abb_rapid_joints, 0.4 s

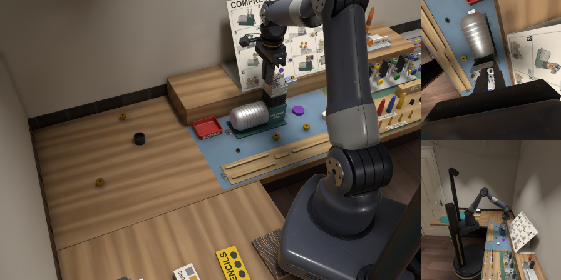R joints 46 41 77 0 62 -97, 405 -361 172, 0 0 -100, 77 -64 0, 15. Torso joints 580. Base. Camera 79 685 964, 32 -63 -71, -89 -46 1
MoveAbsJ [46.3,41.0,76.9,0.0,62.0,-96.8], vmax, fine, tool0;
g_MoveTo 15.1;
Set_torso [580.5];
Set_base [0.0,0.0,0.0];

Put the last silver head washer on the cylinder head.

MoveAbsJ [46.4,40.5,76.8,0.1,62.6,-97.3], vmax, fine, tool0;
g_MoveTo 30.1;
Set_base [-0.1,-0.1,0.0];
